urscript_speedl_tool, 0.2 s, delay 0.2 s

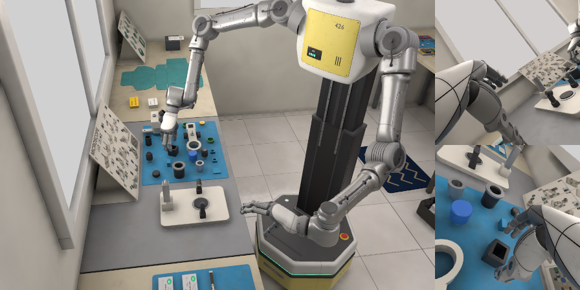R -209 1076 1481, 1 100 0, -29 0 -96, 69, tips 12 8 134, 26 94 136, 6 94 135, -11 44 71. L 139 964 893, -69 67 27, 62 74 -25, 104, tips 9 10 133, 25 -112 135, 6 -113 135, -11 -113 131. Base. Camera 1891, 0 59 81, 100 -1 0

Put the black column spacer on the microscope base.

speedl(in_tool([0.002, 0.003, 0.006, 0.00, 0.00, 0.00]), a=5) # right
rq_move(92) # right
set_thumb([0.007, 0.018, 0.000]) # right
set_index([0.000, -0.007, 0.000]) # right
set_middle([0.000, -0.017, 0.000]) # right
set_ring([0.000, 0.000, 0.000]) # right
speedl(in_tool([0.000, 0.000, 0.000, 0.00, 0.00, 0.00]), a=5) # left
rq_move(0) # left
set_thumb([0.000, 0.000, 0.000]) # left
set_index([0.000, 0.000, 0.000]) # left
set_middle([0.000, 0.000, 0.000]) # left
set_ring([0.000, 0.000, 0.000]) # left
set_base([0.000, 0.000, 0.00])
